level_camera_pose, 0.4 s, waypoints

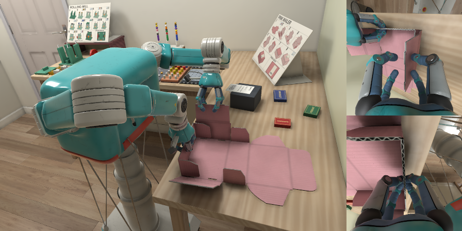R -19 556 683, 11 96 25, -44 -18 88, 1, tips 0 -7 122, 7 0 121, 0 8 122, -7 0 122. L 80 468 786, -13 90 -41, -49 30 82, 42, tips 0 28 123, 27 0 123, 0 -28 123, -30 0 123. Base. Camera 609, -6 52 85, 99 11 0
R495639421511596525456482588001t500500500i500500500m500500500r500500500 L520617446487590459451530582042t500500500i500500500m500500500r500500500 B500500500

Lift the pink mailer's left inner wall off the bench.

R495642420510597524456482588001t500521485i471500476m500470475r531500474 L526615464487590459451530582022t500490497i488500496m500513496r513500496
